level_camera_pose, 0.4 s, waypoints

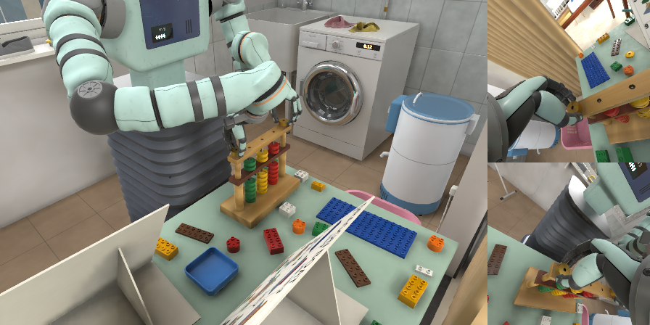R -27 388 642, 0 100 0, -49 0 87, 23, tips 13 22 104, 20 56 105, 6 58 105. L 96 389 787, 0 100 0, -94 0 34, 23, tips 14 -20 105, 20 -55 105, 5 -56 106. Base. Camera 1320, -1 55 83, 100 3 0
R493597410500600500451500587023t500500500i500500500m500500500 L524597447500600500406500534023t500500500i500500500m500500500 B500500500

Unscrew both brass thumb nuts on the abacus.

R493597411500600500520500598036t500494500i500507500m500506500 L524597447500600500452500588039t500507500i500492500m500491499
